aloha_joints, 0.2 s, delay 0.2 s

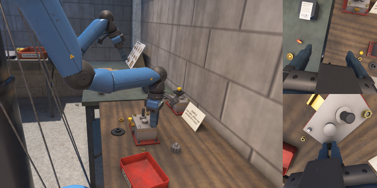R joints -21 15 75 0 -90 -123, 499 -52 87, 0 0 -100, 59 81 0, 12. L joints 23 -5 139 1 -107 -22, 412 350 318, 43 16 -89, 4 -99 -16, 94. Torso joints 823. Base. Camera 257 -781 517, 22 91 -36, 97 -22 4
[0.396, -0.094, 2.434, 0.018, -1.868, -0.384, 1.00, -0.373, 0.268, 1.303, 0.000, -1.571, -2.142, 0.13, 0.823, 0.000, 0.000, 0.000]

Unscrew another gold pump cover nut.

[0.396, -0.094, 2.434, 0.018, -1.868, -0.384, 1.00, -0.373, 0.268, 1.305, 0.000, -1.573, -2.764, 0.29, 0.823, 0.000, 0.000, 0.000]
